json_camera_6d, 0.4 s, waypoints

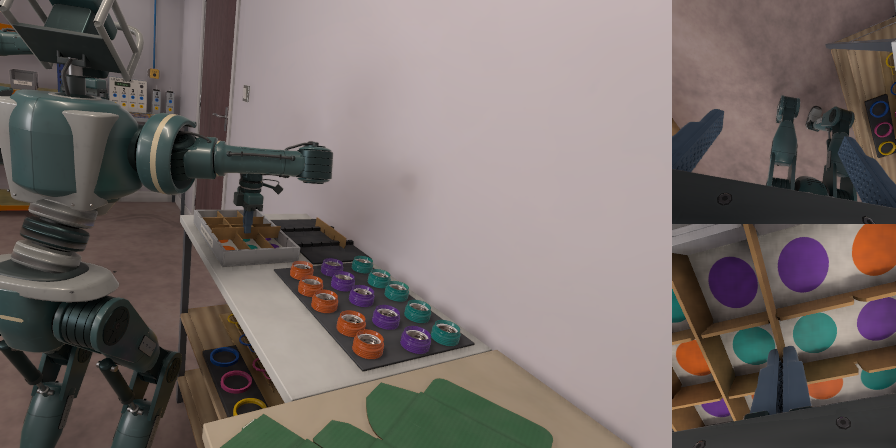R -273 14 1317, -15 94 30, 48 33 -81, 2. L -758 -318 1296, -15 94 30, 98 17 -6, 110. Base. Camera 499, 15 -94 -30
{"right": {"position": [-0.273, 0.014, 1.317], "rotation": [0.864, -0.026, 0.503, 0.482, 0.334, -0.810], "gripper": 0.002}, "left": {"position": [-0.758, -0.318, 1.296], "rotation": [0.103, -0.284, 0.953, 0.984, 0.172, -0.056], "gripper": 0.110}, "base": [0.000, 0.000, 0.000]}

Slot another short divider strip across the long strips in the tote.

{"right": {"position": [-0.275, 0.033, 1.322], "rotation": [0.864, -0.025, 0.503, 0.482, 0.331, -0.812], "gripper": 0.000}, "left": {"position": [-0.758, -0.318, 1.296], "rotation": [0.103, -0.283, 0.953, 0.984, 0.172, -0.055], "gripper": 0.110}, "base": [0.000, 0.000, -0.001]}
